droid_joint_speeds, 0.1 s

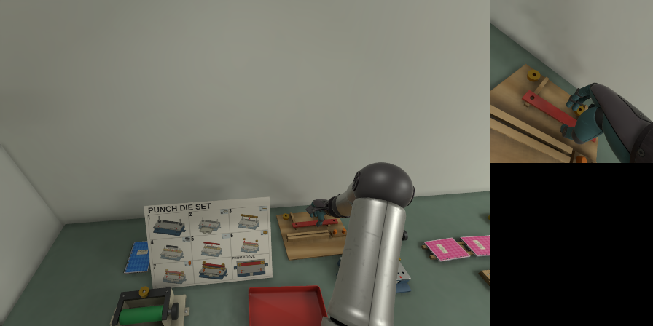R joints 29 60 3 82 -108 -15 84, 636 -221 51, 0 0 -100, 100 1 0, 36, tips 15 21 124, 24 72 125, 6 72 125, -10 40 66, -22 39 59. Torso joints 766. Base. Camera 29 144 846, 79 -8 -61, -10 -100 0

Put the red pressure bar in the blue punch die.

[0.06, 0.11, 0.10, -0.05, 0.09, 0.07, -0.17, 0.73, 0.000, 0.000, 0.000, 0.000, 0.000, 0.000, 0.000, 0.000, 0.000, 0.000, 0.000, 0.000, 0.000, 0.000, 0.000, 0.000, 0.000, 0.000, 0.00]
